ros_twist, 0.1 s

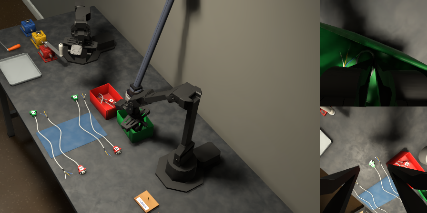R 201 -184 207, 3 -6 -100, -79 61 -6, 53. L 112 200 26, -13 1 -99, 96 26 -12, 3. Camera 874 1291 1495, -45 -56 -70, -83 55 9

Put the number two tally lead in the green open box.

right_twist: {linear: {x: 0.000, y: 0.000, z: 0.000}, angular: {x: 0.00, y: 0.00, z: 0.00}}
right_gripper: {position: 0.053}
left_twist: {linear: {x: 0.000, y: 0.000, z: 0.000}, angular: {x: 0.00, y: 0.00, z: 0.00}}
left_gripper: {position: 0.000}
